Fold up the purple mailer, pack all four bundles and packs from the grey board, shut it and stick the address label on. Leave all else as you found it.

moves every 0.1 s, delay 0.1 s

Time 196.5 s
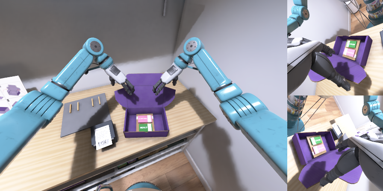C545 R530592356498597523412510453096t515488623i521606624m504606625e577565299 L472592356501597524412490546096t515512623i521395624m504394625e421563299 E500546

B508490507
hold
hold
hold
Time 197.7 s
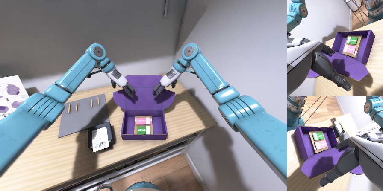C545 R530601358498597524412510453096t515488623i521606624m504606625e577568299 L472601358501597525412489546096t515512623i521395624m504394625e423566298 E500546

R500525503502504501500 L502524503502495499500
R500516499501509502500i500496501m500497500 L501516498501491497500t500497501i500502501
R500507495501513504500t500505501i500496501m500499500 L500507495500488496500i500503501m500503500
R500503493501515505500t500509503i500494502m500498501 L500503493500485496500t500496501i500504501
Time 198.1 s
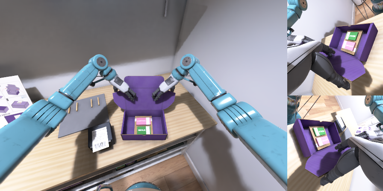C545 R530609358498596526407508463096t514490623i521602625m505604625e579574295 L473609358502596527407492536096t514511623i521397625m504396625e421572295 E500546

R500502493500516505500t501511503i500494502m499497501 L500502493500483495500t501492502i500504501m500501500
R500502493500518505500t503511503 L500501493500482494500t503482504i500509502m499505501
R498501494500519506500t504511503i499496501 L501501494500481494500t504471504i499516503m498509501
R498501494500520506500t505511502i500497500m497495500 L502501494500480494500t505464502i499521502m498513501
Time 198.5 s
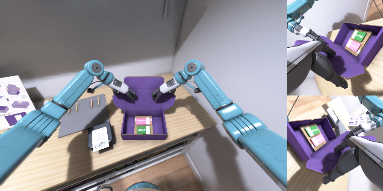C545 R530608356499596527401502486087t511497625i521596627m507604626e584581289 L473608355502596527401498512080t512498626i521408628m507397626e415578289 E500546

R497500495500520506500t504509501i500497500 L502500495500480494500t504469500i499516501m498512501
R497499495500520506500t504507501i500498500m498496500 L503498495500480494500t503479497i500511499m498511500
R497497495500520506500t503507500i500496500m498495500 L504497494500481495500t504478490i500523491m498526496
R496496495501519506500t503507500i500495500m498495500 L505497494501481495500t503475489i500525492m499528496
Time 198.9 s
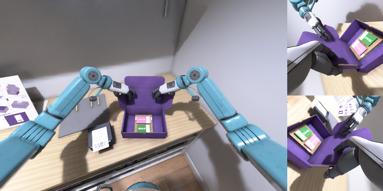C545 R529607353498596527401495513073t513507626i521592627m506598625e587587282 L474607352502596527401506485029t514467625i520431626m505415625e412583282 E500546

R495497495501518505500t502508500i500495500m498497500 L505497495501482495500t503489495i500510497m499514499
R494498495501517505500t502509499i500494499m498497500 L506498495500483495500t501507501i501493502m500504501
R494499496500517505500t502509499i500494499m499497500 L506498496500484495500t501526504i501479503m500491502
R494499497500516504500t502509498i500494499m499496500 L507498497500485496500t501517503i501489502m500499501
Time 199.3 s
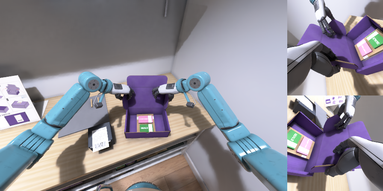C545 R527606351498596528408487538057t514515626i521583627m505592625e587592277 L476607350501596528409513460023t514470623i521434624m505430624e411588277 E500546

R494500497500515504500t502513497i500491498m499492499 L507499497500486496500t502516501i500491501m499494501
R493500497500513504500t502519495i500485497m499485499 L506500497500487496500t503507501i500498501m499498501
R493500498500511503500t502518495i500485497m500485498 L506500498500488497500t503511500i500493500m499490501
R494500499500511503500t501486501i500507501m500497501 L506501499500489497500t503505500i500498500m500494500
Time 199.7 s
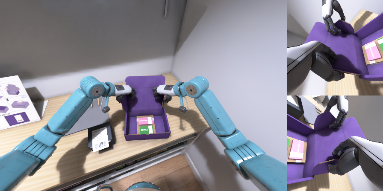C545 R525606350499596528418483555027t515530622i521568624m504578624e584596274 L478606350501596528419518444047t514487625i521425626m504425626e414592275 E500546

R494500499501510503500t501478502m500503501 L506501499500490497500t503507500i500495500m500490500
R495498499500508502500t501480502i500508501m500500501 L505498499500492498500t503503500m500492500
R498483495500503501500t501485500i500505500m500503500 L503483495t503504500i500495500m500491500
R501467490500499500500t502490500i500504500 L500467490500501501500t503501500m500493500
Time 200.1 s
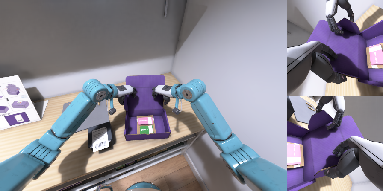C545 R523604349498596528425480563057t515507624i521579625m504579625e581597273 L480604348502596528426520435062t515494624i521420626m504415625e416594274 E500546

R502459487500497499500t501494500m500504500 L498458488500503501500t502499500m500500499
R502461488500497498500t500504500 L497460488500503501500t501497500i500499500m500504500
R502475493t499508500 L498475493t499496500m500505500
Rt499508500 Lt498496500
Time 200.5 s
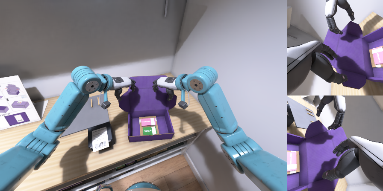C545 R524589344499596529423481561062t516506624i521582626m504583625e583592278 L479589344501596529424520438061t517493624i521418626m504416625e415589279 E500546

hold
Lt499498500
hold
Rt500501500 B500491506
B500475516
